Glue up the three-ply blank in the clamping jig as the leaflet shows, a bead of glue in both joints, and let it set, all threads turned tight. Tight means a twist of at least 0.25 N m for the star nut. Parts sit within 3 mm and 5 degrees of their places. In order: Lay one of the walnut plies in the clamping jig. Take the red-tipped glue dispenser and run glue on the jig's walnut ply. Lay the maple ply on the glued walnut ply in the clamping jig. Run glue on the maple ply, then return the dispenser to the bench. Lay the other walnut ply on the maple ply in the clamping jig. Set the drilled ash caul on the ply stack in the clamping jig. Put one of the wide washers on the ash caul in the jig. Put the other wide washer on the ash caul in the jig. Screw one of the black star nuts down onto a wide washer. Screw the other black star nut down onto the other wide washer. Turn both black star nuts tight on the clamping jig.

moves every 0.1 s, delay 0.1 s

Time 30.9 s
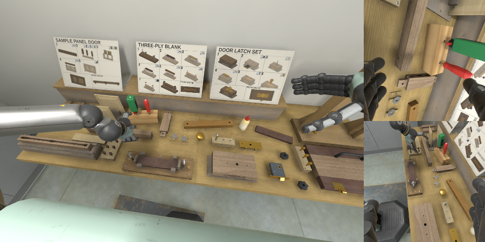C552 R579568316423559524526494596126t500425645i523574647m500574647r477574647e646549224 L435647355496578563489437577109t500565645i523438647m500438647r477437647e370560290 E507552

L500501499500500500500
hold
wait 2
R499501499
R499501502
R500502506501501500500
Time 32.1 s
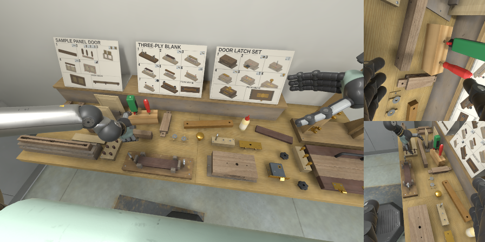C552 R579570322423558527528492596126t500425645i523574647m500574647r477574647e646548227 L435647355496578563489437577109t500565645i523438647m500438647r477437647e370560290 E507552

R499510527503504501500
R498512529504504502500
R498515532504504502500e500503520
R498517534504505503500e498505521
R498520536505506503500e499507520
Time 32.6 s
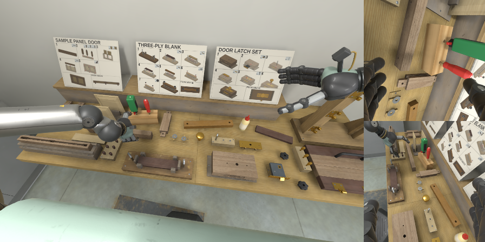C552 R579575338423553535534487593126t500425645i523574647m500574647r477574647e645547235 L435647355496578563489437577109t500565645i523438647m500438647r477437647e370560290 E507552

R498522537505507503500e497509521
R498525537505508504500e497510520
R498527537505509505500e497513520
R499530536505509505500e495518520
R500535535505510505500e495521521
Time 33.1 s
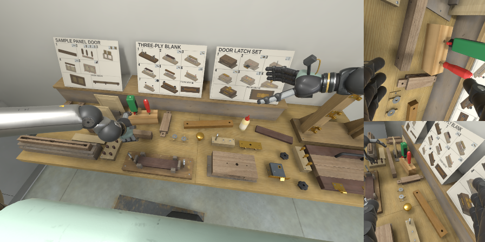C552 R578588359425545548546483587126t500425645i523574647m500574647r477574647e644553246 L435648355496578563489437577109t500565645i523438647m500438647r477437647e370560289 E507552

R501537533504511506500e494522519
R502540531504512506500e492527516
R504541527504513506500
R506544522503514506500
R508548518502514506500
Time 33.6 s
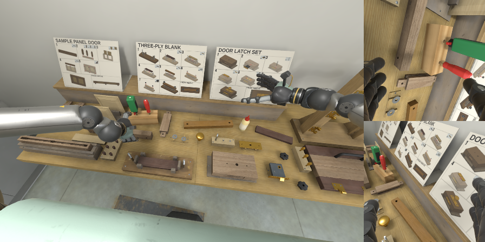C552 R579608377432533565564484575126t500425645i523574647m500574647r477574647e640567254 L435648355496578563489437577109t500565645i523438647m500438647r477437647e370561289 E507552

R510548514502515505500
R511548509501515505500e490533501
R513550504501515505500
R515549499501515504500
R516548495500515504500
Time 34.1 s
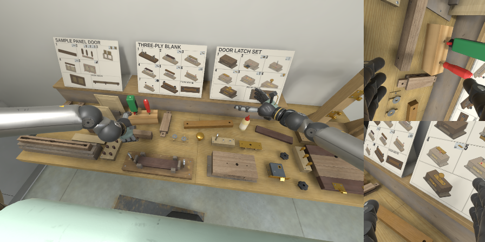C552 R585633385448525582583490555126t500425645i523574647m500574647r477574647e634584257 L435647355496578563489437577109t500565645i523438647m500438647r477437647e370560289 E507552

R516546491499514504500
R516544488499514503500
R515542486499513502500
R514538484499512502500
R514533483499511501500
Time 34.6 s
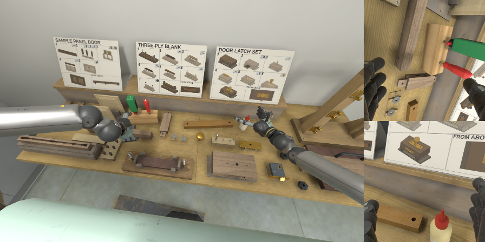C552 R594658381469524592594497533126t500425645i523574647m500574647r477574647e628598253 L435647355496578563489437577109t500565645i523438647m500438647r477437647e370560289 E507552

R512530484499510501500
R511524486499508501500
R508520487499506501500
R506514490499505500500
R504510493
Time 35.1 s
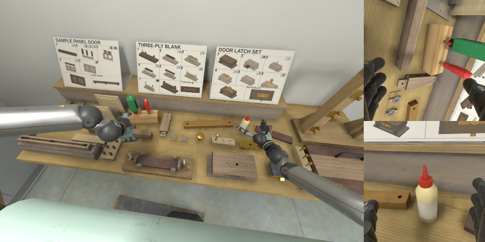C552 R601673373484525595599500517126t500425645i523574647m500574647r477574647e624606248 L435647355496578563489437577109t500565645i523438647m500438647r477437647e370560289 E507552

R502505496500502500500
hold
hold
hold
R500501500t500503500i500497500m500497500r500497500
R499502501t500506500i500494500m500494500r500494500
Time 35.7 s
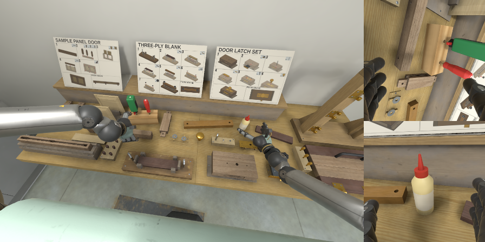C552 R602675372487526596599500513126t500425645i523574647m500574647r477574647e624607247 L435647355496578563489437577109t500565645i523438647m500438647r477437647e370560289 E507552

R499503502t500509500i500491500m500491500r500491500
R499503502t500510500i500490500m500490500r500490500
R499503502t500510500i500490500m500490500r500490500
R499503502t500508500i500490500m500490500r500490500
R500502502t500506499i500489499m500489499r500489499
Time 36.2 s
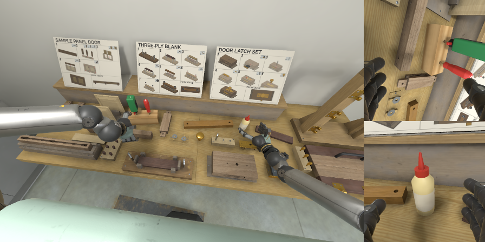C552 R602677373487526596599500513106t500437646i523561647m500561647r477561647e622608248 L435647355496578563489437577109t500565645i523438647m500438647r477437647e370560289 E507552

R499502502t500506499i500489499m500489499r500489499
R499503502t500506500i500489500m500489500r500489500
R499503502t500508499i500495500m500495500r500495500
R499503502t500509499i500496500m500496500r500496500
R499503501t500510500
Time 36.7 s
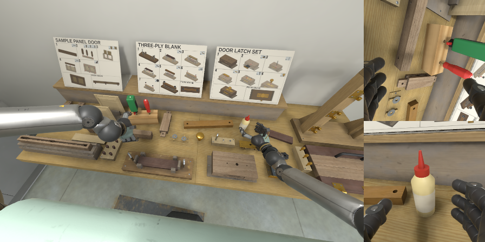C552 R601678375487526596599500513082t500446645i523546646m500546646r477546646e621609250 L435647355496578563489437577109t500565645i523438647m500438647r477437647e370560289 E507552

R499503501t500505501i500495500m500495500r500495500
R499502502t500499500i500499500m500499500r500499500
R499502502t500501500
R500503502t500503500i500499500m500499500r500499500
R500503502t500515499i500493500m500493500r500493500
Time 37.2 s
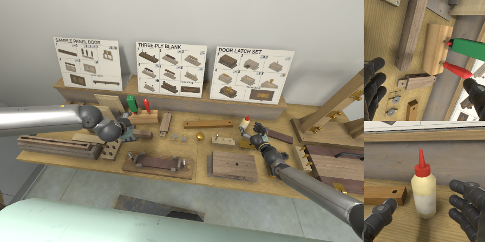C552 R601679376487526596599500513073t500452645i523543646m500543646r477543646e619610251 L435647355496578563489437577109t500565645i523438647m500438647r477437647e370560289 E507552

R499502502t500501500i500501500m500501500r500501500
R499502502t500499500i500502500m500502500r500502500
R499503502501499500500
R499503503
R499503505500500500500
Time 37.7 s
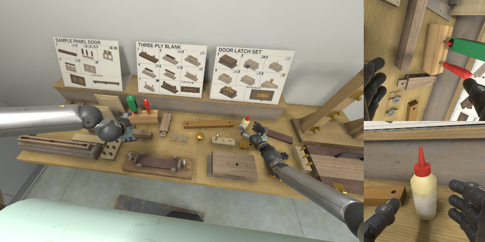C552 R601680377487526596599500514068t500456645i523542646m500542646r477542646e618611252 L435647355496578563489437577109t500565645i523438647m500438647r477437647e370560289 E507552

R499504510
R497506514
R497507517
R497505516
R498503510
